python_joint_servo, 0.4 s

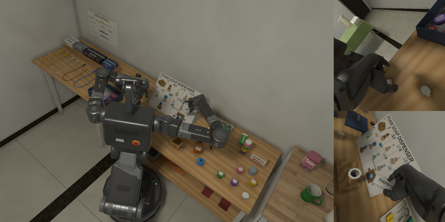R joints 76 106 -64 134 89 -59 18, 328 -372 207, 0 0 -100, 97 26 0, 13, tips 16 27 124, 16 67 125, 7 45 63, -10 43 56, -22 42 51. L joints 100 14 -101 100 113 -103 -141, 348 51 125, 9 -9 -99, 68 -73 13, 42, tips 15 -8 124, 15 -86 125, 6 -44 74, -10 -40 66, -21 -39 60. Torso joints 272. Base. Camera -935 -277 1482, 69 4 -72, 14 -99 8
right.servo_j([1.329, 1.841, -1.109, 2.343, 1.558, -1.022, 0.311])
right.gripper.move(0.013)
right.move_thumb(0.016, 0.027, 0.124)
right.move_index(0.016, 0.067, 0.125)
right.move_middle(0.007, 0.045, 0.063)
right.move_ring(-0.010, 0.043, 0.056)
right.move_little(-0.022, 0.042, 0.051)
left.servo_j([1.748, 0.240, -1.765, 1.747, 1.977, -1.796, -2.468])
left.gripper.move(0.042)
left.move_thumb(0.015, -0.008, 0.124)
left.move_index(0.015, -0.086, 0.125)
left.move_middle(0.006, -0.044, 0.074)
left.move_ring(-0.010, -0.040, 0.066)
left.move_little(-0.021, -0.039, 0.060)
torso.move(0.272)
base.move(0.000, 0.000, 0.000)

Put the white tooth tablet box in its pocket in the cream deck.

right.servo_j([1.329, 1.832, -1.102, 2.347, 1.551, -1.032, 0.324])
right.gripper.move(0.000)
right.move_thumb(0.018, 0.044, 0.120)
right.move_index(0.017, 0.051, 0.120)
right.move_middle(0.007, 0.044, 0.063)
right.move_little(-0.021, 0.042, 0.051)
left.servo_j([1.747, 0.248, -1.766, 1.750, 1.974, -1.795, -2.474])
left.gripper.move(0.043)
base.move(-0.030, -0.053, -0.003)
